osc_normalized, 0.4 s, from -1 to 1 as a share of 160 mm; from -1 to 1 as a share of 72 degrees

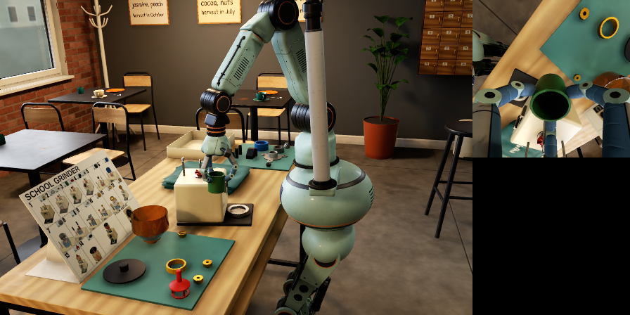R 256 290 214, 5 1 -100, 97 24 5, 50, tips 0 -34 140, 28 16 135, -29 16 136. Base. Camera -223 1511 738, 30 -90 -33, -95 -31 -3

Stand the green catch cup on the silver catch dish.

[-0.090, -0.392, 0.114, 0.000, -0.002, -0.006, 0.51, 0.000, 0.007, -0.007, 0.000, 0.000, 0.000, 0.001, 0.005, 0.007, 0.000, 0.000, 0.000]
